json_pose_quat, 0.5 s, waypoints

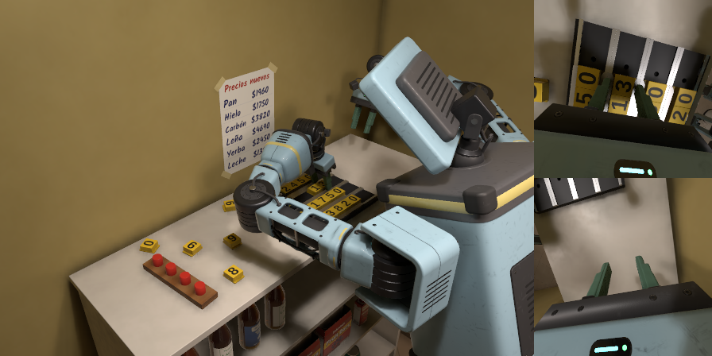R 614 -253 114, -5 34 -94, 99 13 0, 44. L 521 2 36, 4 -34 -94, -99 -13 0, 44. Base. Camera -335 820 766, 70 -50 -52, -59 -81 -1
{"right": {"position": [0.614, -0.253, 0.114], "rotation": [0.130, -0.651, -0.739, -0.113], "gripper": 0.044}, "left": {"position": [0.521, 0.002, 0.036], "rotation": [0.116, 0.741, -0.649, 0.131], "gripper": 0.044}, "base": [0.000, 0.000, 0.000]}

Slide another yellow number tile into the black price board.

{"left": {"position": [0.509, 0.038, 0.065], "rotation": [0.105, 0.746, -0.647, 0.118]}}
